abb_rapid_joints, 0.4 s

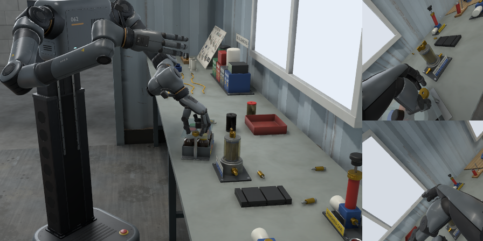R joints 34 45 -15 92 -79 47 -139, 613 -66 473, -8 97 -22, 100 7 -7, 96, tips 17 -13 122, 29 106 123, 6 107 125, -18 107 121. L joints 38 24 -55 87 9 -84 85, 621 70 117, 0 -2 -100, -91 -41 1, 33, tips 17 -22 124, 26 -72 125, 6 -72 125, -13 -40 67. Torso joints 760. Base. Camera 1547 -1156 692, -59 73 -33, 78 63 0
T_ROB_R: MoveAbsJ [34.3,45.3,-15.2,91.7,-78.9,47.3,-138.6], vmax, fine, tool0;
T_ROB_R: g_MoveTo 96.0;
T_ROB_R: Set_thumb [16.8,-12.7,121.9];
T_ROB_R: Set_index [29.1,106.0,123.5];
T_ROB_R: Set_middle [5.6,107.0,124.6];
T_ROB_R: Set_ring [-18.0,106.8,121.1];
T_ROB_L: MoveAbsJ [38.4,24.0,-55.4,86.9,8.8,-83.7,84.6], vmax, fine, tool0;
T_ROB_L: g_MoveTo 33.1;
T_ROB_L: Set_thumb [16.8,-22.1,123.6];
T_ROB_L: Set_index [25.8,-71.7,124.7];
T_ROB_L: Set_middle [5.6,-71.7,124.8];
T_ROB_L: Set_ring [-13.1,-40.2,66.8];
Set_torso [759.5];
Set_base [0.0,0.0,0.0];

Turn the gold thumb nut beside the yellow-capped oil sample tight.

T_ROB_R: MoveAbsJ [34.4,45.4,-15.3,91.9,-79.1,47.2,-138.3], vmax, fine, tool0;
T_ROB_L: MoveAbsJ [44.0,10.7,-52.5,69.9,6.6,-102.6,110.1], vmax, fine, tool0;
T_ROB_L: g_MoveTo 33.6;
T_ROB_L: Set_thumb [16.5,-21.6,123.6];
T_ROB_L: Set_index [26.2,-71.6,124.7];
T_ROB_L: Set_middle [5.6,-71.7,124.9];
T_ROB_L: Set_ring [-13.2,-40.5,66.3];
